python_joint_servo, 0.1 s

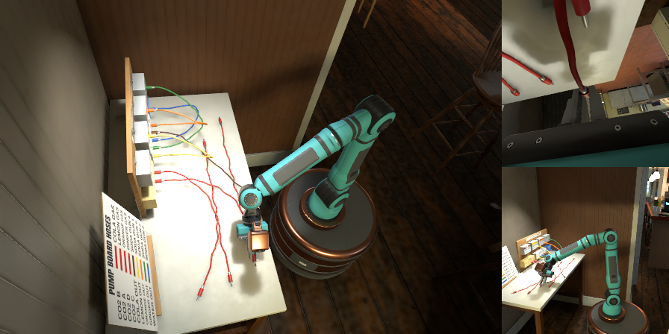R joints -13 0 117 56 58 -100, 626 286 72, 9 74 -67, -99 12 0, 13. Camera 908 649 1229, -28 -52 -81, -94 31 12
arm.servo_j([-0.219, 0.004, 2.044, 0.976, 1.013, -1.746])
arm.gripper.move(0.013)

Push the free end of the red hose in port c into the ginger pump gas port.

arm.servo_j([-0.203, -0.007, 2.043, 0.970, 1.015, -1.731])
arm.gripper.move(0.000)
